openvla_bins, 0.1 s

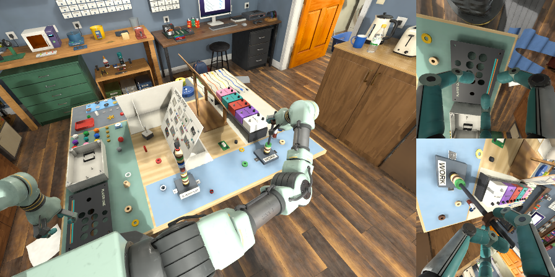R 315 -72 915, -8 9 99, -17 -98 8, 35, tips 0 29 102, 22 11 148, -20 11 147. L -536 313 720, 6 72 69, -42 65 -64, 44, tips 0 30 133, 26 -15 133, -26 -15 132. Base. Camera 857, -5 -71 -70

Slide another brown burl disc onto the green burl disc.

130 140 140 128 128 128 37 128 128 128 128 128 128 128 128 128 128 128 128 128 128 128 80 128 128 128 128 128 128 128 128 128 128 128 128
